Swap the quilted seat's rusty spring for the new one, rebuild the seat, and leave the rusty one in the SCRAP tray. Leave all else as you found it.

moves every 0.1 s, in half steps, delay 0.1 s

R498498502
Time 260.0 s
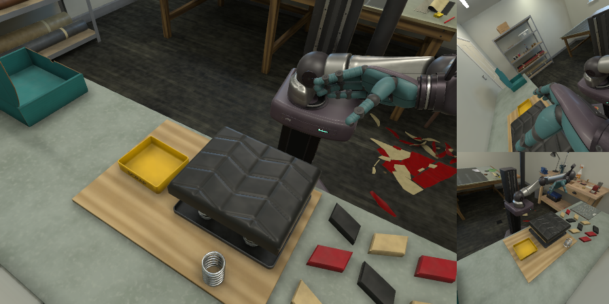C547 R550589371411537474473502596096t515488623i521606624m504606625r487607622l472604602e642608428

B496502500
B485507500
B471513500
B457519500
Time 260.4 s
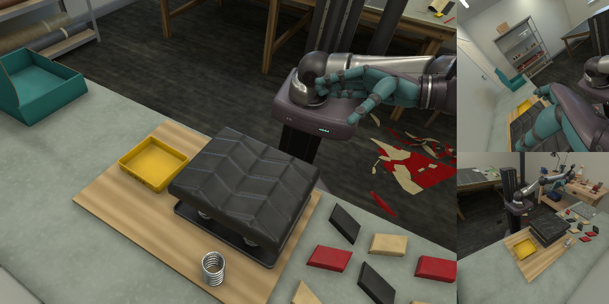C547 R554589374411538474473501596096t515488623i521606624m504606625r487607622l472604602e647608432

R504498508 B448524500
B444526500
B446525500
B453521500
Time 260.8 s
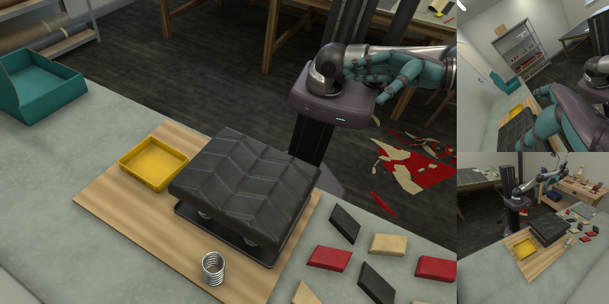C547 R573589390411537474473502596096t515488623i521606624m504606625r487607622l472604602e665608447

B464516500
B477510500
hold
hold
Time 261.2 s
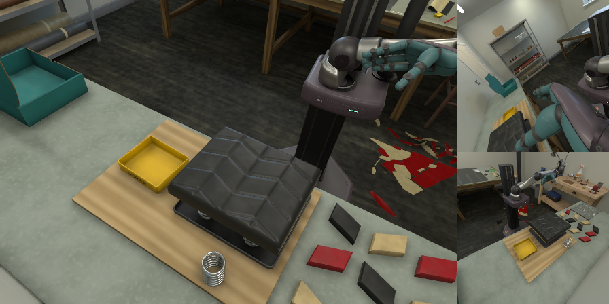C547 R582589399411537474473502596096t515488623i521606624m504606625r487607622l472604602e674608455

hold
hold
hold
hold
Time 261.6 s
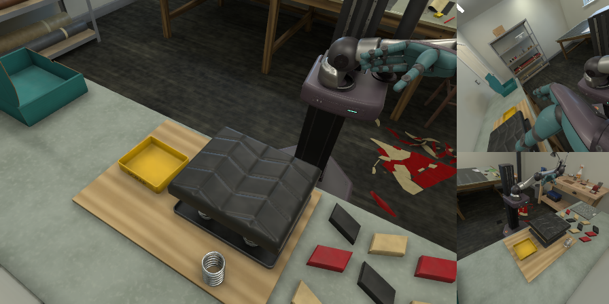C547 R581589397411538474473502596096t515488623i521606624m504606625r487607622l472604602e674608454

hold
hold
R498502502
R498512502e500514500
R498530502e500532500
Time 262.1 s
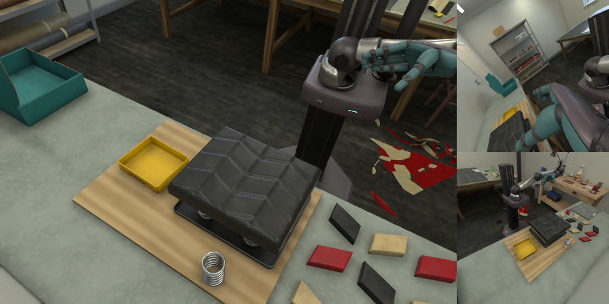C547 R581589397411537474473502596096t515488623i521606624m504606625r487607622l472604602e674608454

R500546504e500548500
R500550504e500554500
R500542504e500546500
R498524504
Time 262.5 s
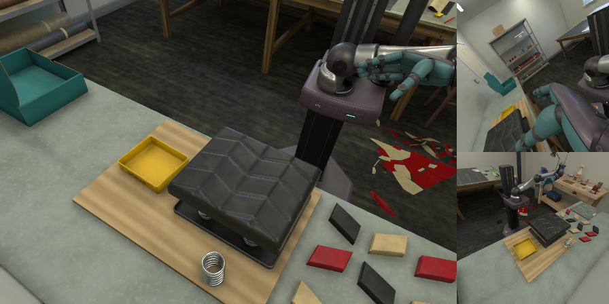C547 R582597397411537474473502596096t515488623i521606624m504606625r487607622l472604602e674617455

hold
hold
hold
hold
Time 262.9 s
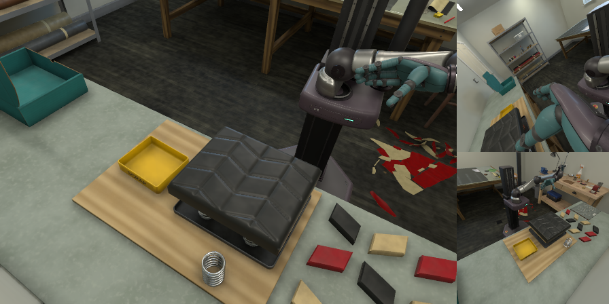C547 R581599398411537474473502596096t515488623i521606624m504606625r487607622l472604602e674618455

R500506502496500494500t500504501i500496501m500495500r500495500l500497502
R500514502491500486500t500512501i500488501m500488500r500488500l500491505
R498524500483500475500t500510501i500486501m500488500r500488500
R498530500477500467500t500507501i500495500m500501500r500495500l501495502
R496536500474500463500t500512501i500496501m500498500r500495500l501495502
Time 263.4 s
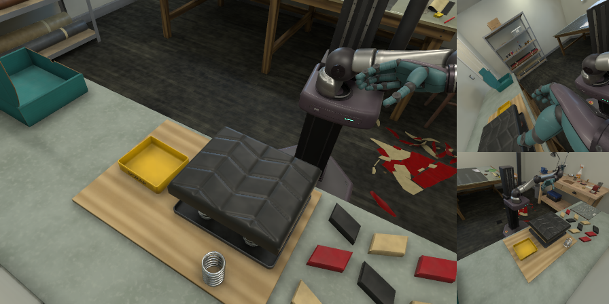C547 R582601397414542472473508596082t515498624i521594626m504596625r488596622l472597606e673616455

R494540502472500461500t500504500i500498500m500495500l500498501
R494544502472502461500m500495500l500498501
R492546502470504461500t500497499i500502499m500499500
R490548502470506461500t501517499i500493500m500496499
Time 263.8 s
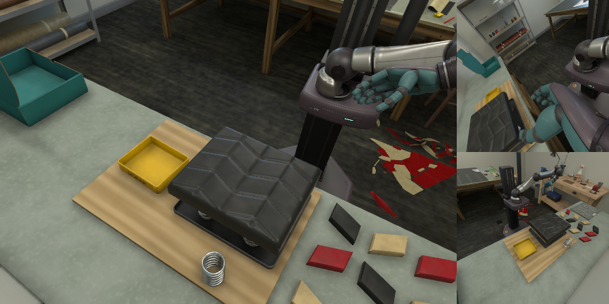C547 R581609397426556464478531592073t515504625i521590626m504593625r488591622l472593608e671607458

R488552501468506463500t500501500i500501500m500499500
R486554501466508464500t500497500i500501500m500498500
R482556501465510466500i500503500
R478558503465512468500
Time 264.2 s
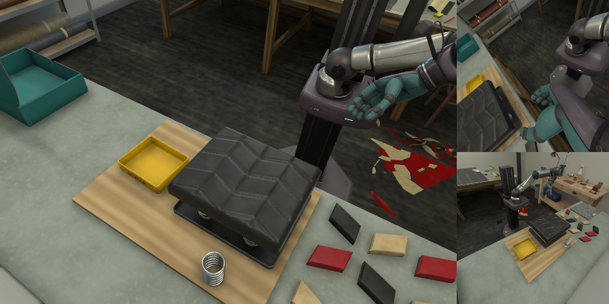C547 R580619396437563455491552585070t515506625i521591626m504591625r488591622l472593608e669601460

R472560503463514470500
R468562505461516472500
R462562506461516476500t500499500
R456562506459518480500
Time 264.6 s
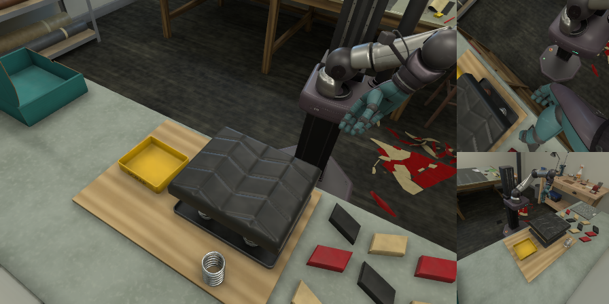C547 R576628396443563447506568573072t515504625i521591626m504590625r488591622l472593608e667598461

R450562508459518484500
R444560508456520490500
R438558509456520496500
R433552511456520504500
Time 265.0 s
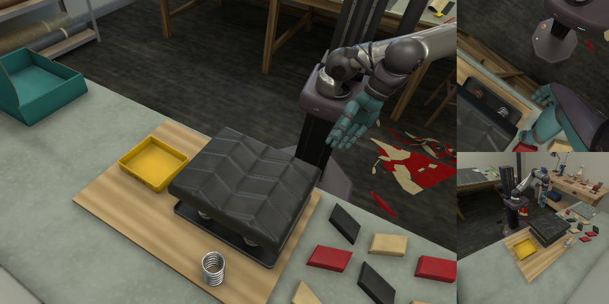C547 R567640396441552438522584550072t515503625i521591626m504590625r488591622l472593608e666597461

R429546513456518510500
R427538515457516516500
R427532515459514520500
R429526515461510524500
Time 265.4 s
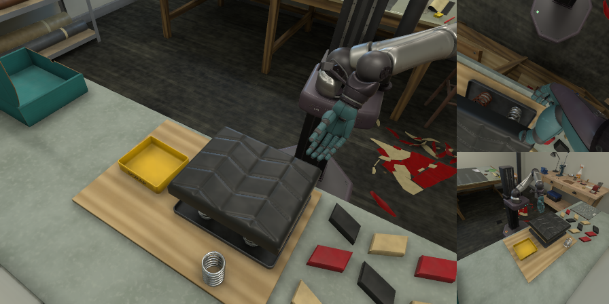C547 R555647398432532434520595524072t515503625i521591626m504590625r488591622l472593608e665596459

R431518515461508528500e480478495
R437512515465506530500e479484487
R441510517469504531500e494528458
R445506518471502533500e513586427
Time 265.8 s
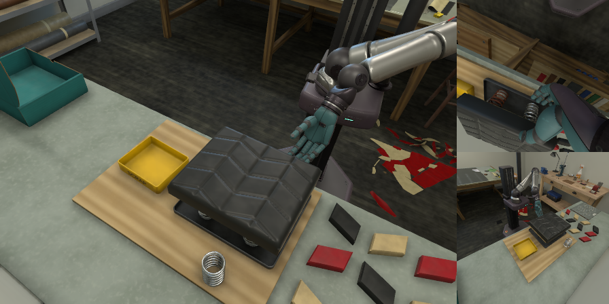C547 R543649400426505433505600502072t515503625i521591626m504590625r488591622l472593608e662594457

R445502516472500535500e522648399
R453498512475498531500e516656405
R462496508481496525500
R476496507487496515500
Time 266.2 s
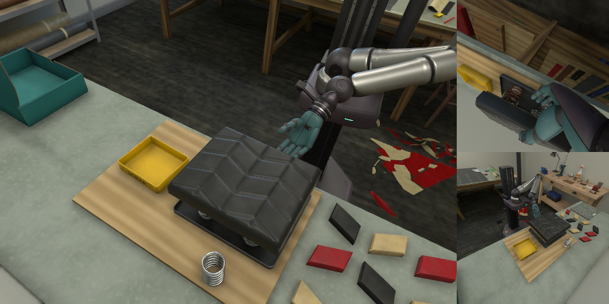C547 R535649402427481435486598487072t515503625i521591626m504590625r488591622l472593608e664618441

R488496505494498510500
hold
hold
hold
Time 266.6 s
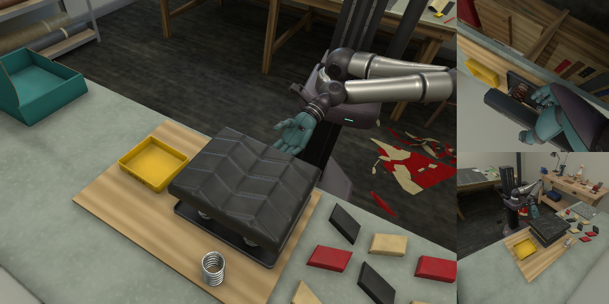C547 R533648403429474435481597483072t515503625i521591626m504590625r488591622l472593608e664623438

hold
hold
hold
R498498504
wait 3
R488498489t500501500i500499500m500498500r500498500l500498501
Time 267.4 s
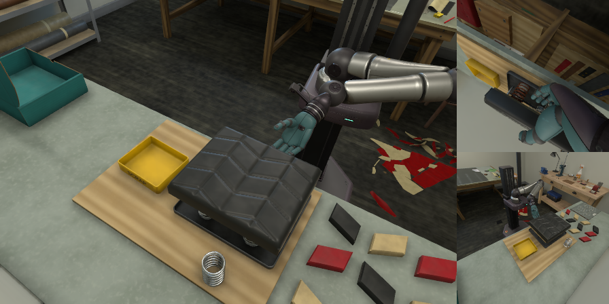C547 R533648403429474435481597483072t515503625i521591626m504590625r488591622l472593608e664623438

R479496477t500504500r500497500l500497501
R466494462t501519499i500492500m500495499
R462492454t500504500i500497500m500495500r500495500l500495501
R462494452t500501500i500497500r500495500l500496500
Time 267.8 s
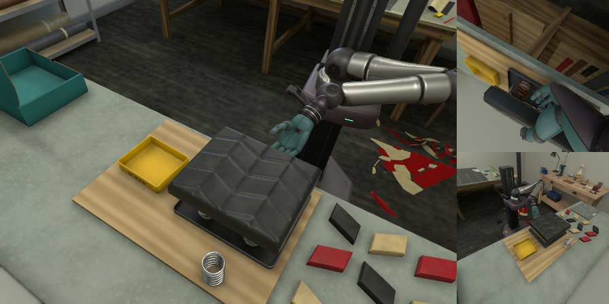C547 R529648399429474435481597483058t516514625i521586626m504586625r488588622l472589609e661622436

R468496457i500498500e469500473
R476498465e479504479
R481498473m500499500e481504483
R489498483e488500491
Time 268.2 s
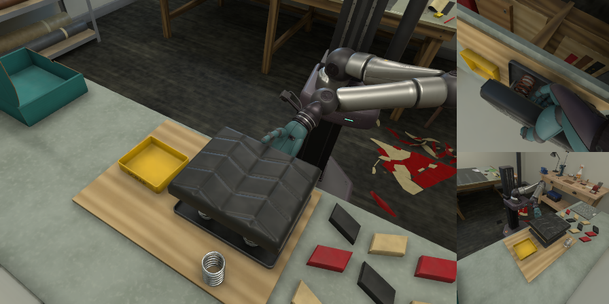C547 R523647391429474435481597483058t515511625i521583626m504584625r488584622l473586609e654622430

Re494500496
R498500500
Rt500504500i500496500m500495500r500495500l500494500
hold
